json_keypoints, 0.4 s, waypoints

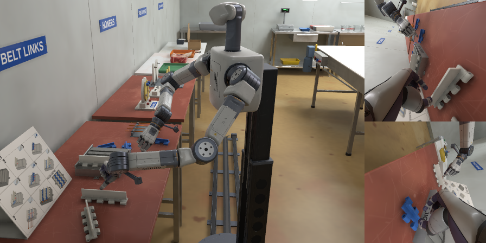R 476 -92 53, 52 -17 -84, 31 95 0, 11, tips 15 29 124, 15 66 125, 6 44 74, -10 40 66, -21 40 59. L 667 240 77, 58 -20 -79, 32 95 0, 9, tips 15 -29 124, 15 -64 125, 7 -43 74, -10 -40 66, -21 -39 59. Base. Camera 610 1558 848, -19 -91 -36, -98 20 0
{"right": {"points": [413.1, -72.1, 153.2, 471.0, -107.0, 52.8, 480.5, -77.6, 52.8], "thumb": [15.1, 29.1, 123.7], "index": [15.4, 66.2, 125.3], "middle": [6.2, 43.7, 74.4], "ring": [-9.9, 40.1, 66.1], "little": [-21.3, 39.6, 59.1]}, "left": {"points": [597.9, 264.1, 172.4, 671.8, 253.8, 77.3, 662.3, 226.2, 77.4], "thumb": [14.8, -29.4, 124.4], "index": [15.5, -64.3, 125.3], "middle": [6.6, -42.9, 73.9], "ring": [-9.8, -40.0, 65.8], "little": [-21.4, -39.2, 59.1]}, "base": [0.0, 0.0, 0.000]}

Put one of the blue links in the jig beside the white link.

{"right": {"points": [412.9, -72.3, 129.4, 470.9, -107.1, 29.1, 480.4, -77.7, 29.1], "thumb": [15.0, 29.3, 123.7], "index": [15.3, 66.5, 125.3], "middle": [6.2, 43.6, 74.4], "ring": [-9.9, 40.1, 66.3], "little": [-20.6, 39.6, 58.9]}, "left": {"points": [598.0, 264.0, 172.4, 671.9, 253.8, 77.3, 662.3, 226.0, 77.4], "thumb": [14.7, -29.3, 124.4], "index": [15.0, -64.4, 125.5], "middle": [6.6, -43.0, 73.8], "ring": [-9.9, -40.0, 65.7], "little": [-21.4, -38.9, 59.0]}, "base": [-0.1, -0.1, 0.000]}
